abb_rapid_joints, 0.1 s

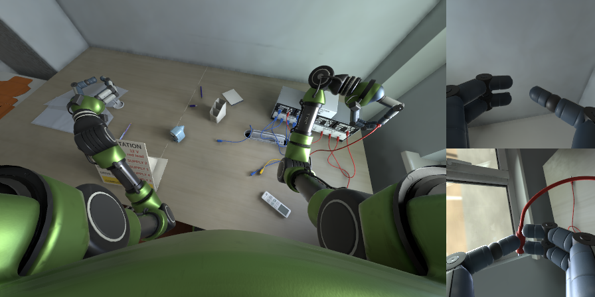R joints 14 28 107 -117 -101 -151, 384 -501 1178, -67 -57 -47, 22 46 -86, 2, tips 0 -9 127, 12 10 131, -12 10 131. L joints 32 1 140 -4 -41 -87, 552 421 1225, 99 -9 13, 8 99 11, 20, tips 0 19 129, 12 -18 130, -12 -18 130. Torso joints 578. Base. Head 0 62. Camera 98 -1 1565, 47 0 -88, 0 -100 0
T_ROB_R: MoveAbsJ [14.3,28.5,106.6,-117.5,-100.5,-150.9], vmax, fine, tool0;
T_ROB_R: g_MoveTo 2.0;
T_ROB_R: Set_thumb [0.0,-9.1,126.7];
T_ROB_R: Set_index [11.5,10.4,131.1];
T_ROB_R: Set_middle [-11.5,9.6,130.9];
T_ROB_L: MoveAbsJ [32.0,0.6,140.4,-4.4,-40.9,-87.2], vmax, fine, tool0;
T_ROB_L: g_MoveTo 19.8;
T_ROB_L: Set_thumb [0.0,19.2,129.1];
T_ROB_L: Set_index [11.5,-17.7,130.4];
T_ROB_L: Set_middle [-11.5,-17.7,130.1];
Set_torso [578.2];
Set_base [0.0,0.0,0.0];
Set_head [0.0,61.9];

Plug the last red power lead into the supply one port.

T_ROB_R: MoveAbsJ [12.9,25.5,106.7,-102.3,-100.5,-141.6], vmax, fine, tool0;
T_ROB_R: g_MoveTo 0.0;
T_ROB_R: Set_thumb [0.0,2.7,119.1];
T_ROB_R: Set_index [11.5,-2.5,123.2];
T_ROB_R: Set_middle [-11.5,-2.4,123.0];
T_ROB_L: Set_thumb [0.0,19.1,129.2];
T_ROB_L: Set_index [11.5,-17.8,130.3];
T_ROB_L: Set_middle [-11.5,-17.7,130.0];
Set_base [-0.1,0.1,0.0];
Set_head [-0.1,61.9];
